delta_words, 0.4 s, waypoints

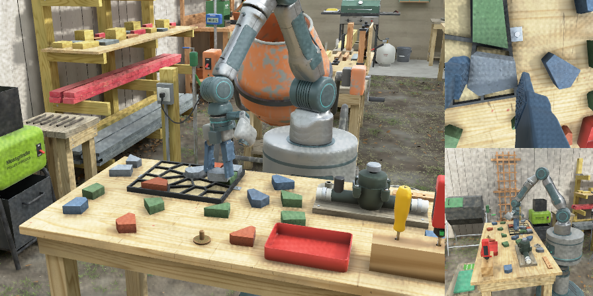R 13 551 1369, 12 99 -10, 75 -16 -64, 64. Base. Camera 625, 0 33 95, 100 1 0

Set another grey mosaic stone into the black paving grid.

R left 5 down 20 away 3 cw 1 close 10 B500500500
